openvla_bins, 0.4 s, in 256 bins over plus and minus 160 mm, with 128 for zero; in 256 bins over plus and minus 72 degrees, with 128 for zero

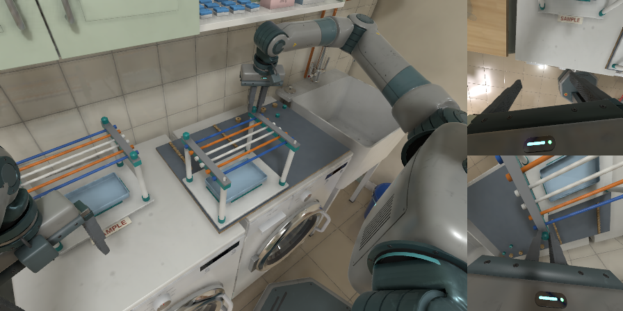R 72 -167 890, -10 55 83, -99 3 -14, 19. L -286 209 433, -7 71 70, 57 -54 61, 128. Base. Camera 736, 7 -71 -70

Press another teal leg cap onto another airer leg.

128 128 128 128 128 128 63 128 128 128 128 128 128 255 128 128 128
